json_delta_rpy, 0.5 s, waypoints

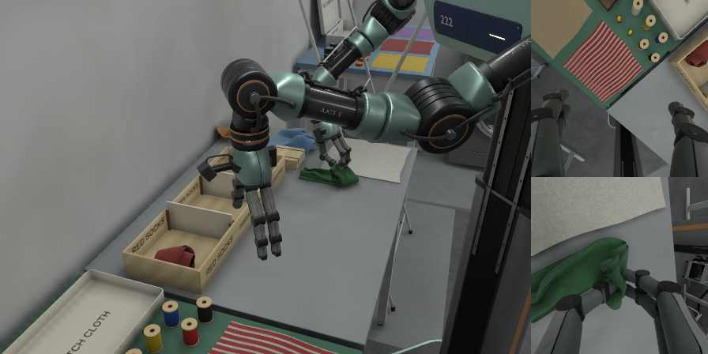R 146 -418 64, -25 40 -88, -43 77 47, 1, tips 0 -9 144, 12 9 146, -12 9 146. L 613 96 313, 0 0 -100, 0 -100 0, 126, tips 0 75 145, 12 -74 147, -12 -74 147. Base. Camera 850 755 800, -32 -81 -50, -93 38 -1

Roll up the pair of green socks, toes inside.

{"right": {"position": {"x": 8.6, "y": -20.3, "z": -12.5}, "rotation": {"roll": 11.8, "pitch": 5.1, "yaw": 10.2}, "grip": 0.00, "thumb": {"thumb_x": 0.0, "thumb_y": 4.8, "thumb_z": -2.3}, "index": {"index_x": 0.0, "index_y": -4.9, "index_z": -2.0}, "middle": {"middle_x": 0.0, "middle_y": -4.3, "middle_z": -1.2}}, "left": {"position": {"x": 0.1, "y": -0.2, "z": -0.1}, "rotation": {"roll": -0.1, "pitch": 0.1, "yaw": 0.0}}}
